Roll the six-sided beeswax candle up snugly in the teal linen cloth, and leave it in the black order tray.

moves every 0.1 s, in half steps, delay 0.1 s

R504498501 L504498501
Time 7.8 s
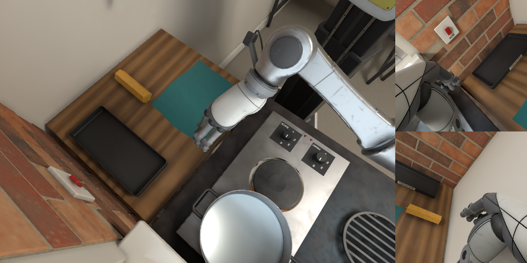C567 R453616421500600500417500444103t509490633i525612635m507613635r489613631e505625493 L507627310500600500583500556104t509510633i525388635m507387635r489387631e601599278

B499499504
B497497516
B494493532
R504496499 L504498499 B492490547
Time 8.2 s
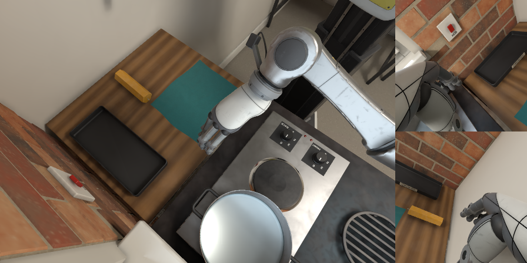C567 R453616419500600500418500442103t509490633i525612635m507613635r489613631e504625491 L509627309500600500581500558104t509510633i525388635m507387635r489387631e604599278

B490487558
B488485566
B487484571
B488484572
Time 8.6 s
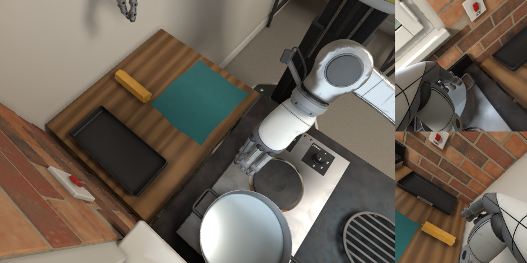C567 R456616398500600500429500430103t509490633i525612635m507613635r489613631e494625478 L529627298500600500571500570104t509510633i525388635m507387635r489387631e627599283

B489485568
B490487560
B491490549
B494493535
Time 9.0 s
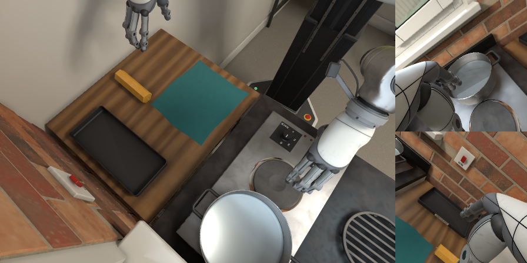C567 R465616372500600500446500416103t509490633i525612635m507613635r489613631e486625459 L557627290500600500554500584104t509510633i525388635m507387635r489387631e654599295

B497496518
hold
hold
hold
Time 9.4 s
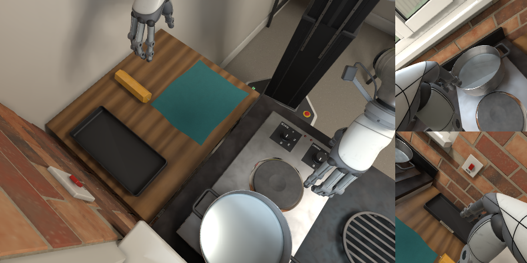C567 R467616366500600500450500414103t509490633i525612635m507613635r489613631e484625453 L563627289500600500550500586104t509510633i525388635m507387635r489387631e663599300

hold
hold
R503502503 L504502501
R502514500e499516496 L502516500e498518500
